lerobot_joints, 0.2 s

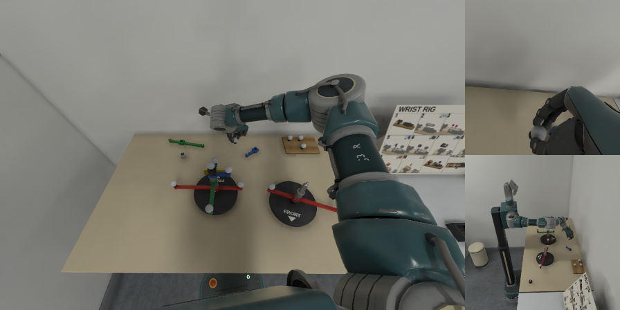R joints 94 21 -118 83 59 -77 117, 639 -94 92, 1 -1 -100, 72 -69 1, 16, tips 15 30 124, 24 59 125, 6 62 125, -10 43 56, -22 41 51. Torso joints 796. Base. Head -8 52. Camera 131 -13 630, 61 -8 -79, -14 -99 0
{"j1.pos": 93.6, "j2.pos": 20.7, "j3.pos": -118.1, "j4.pos": 83.0, "j5.pos": 59.4, "j6.pos": -77.1, "j7.pos": 116.5, "grip.pos": 16, "thumb_x.pos": 15.0, "thumb_y.pos": 30.0, "thumb_z.pos": 123.7, "index_x.pos": 24.0, "index_y.pos": 59.1, "index_z.pos": 125.1, "middle_x.pos": 6.1, "middle_y.pos": 62.0, "middle_z.pos": 124.6, "ring_x.pos": -9.9, "ring_y.pos": 42.9, "ring_z.pos": 55.6, "little_x.pos": -21.8, "little_y.pos": 41.5, "little_z.pos": 50.9, "t1.pos": 795.7, "forward.pos": 0.0, "left.pos": 0.0, "turn_left.pos": 0.0, "pan.pos": -8.0, "tilt.pos": 52.0}

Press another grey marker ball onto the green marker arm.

{"j1.pos": 93.6, "j2.pos": 21.0, "j3.pos": -118.1, "j4.pos": 83.3, "j5.pos": 59.4, "j6.pos": -77.1, "j7.pos": 116.6, "grip.pos": 1, "thumb_x.pos": 18.1, "thumb_y.pos": 55.8, "thumb_z.pos": 113.8, "index_x.pos": 21.4, "index_y.pos": 46.1, "index_z.pos": 120.1, "middle_x.pos": 5.4, "middle_y.pos": 50.8, "middle_z.pos": 119.5, "ring_x.pos": -10.0, "ring_y.pos": 43.1, "ring_z.pos": 55.3, "little_x.pos": -21.4, "little_y.pos": 41.3, "little_z.pos": 51.4, "t1.pos": 795.7, "forward.pos": 18.3, "left.pos": 47.5, "turn_left.pos": 1.8, "pan.pos": -7.9, "tilt.pos": 52.0}
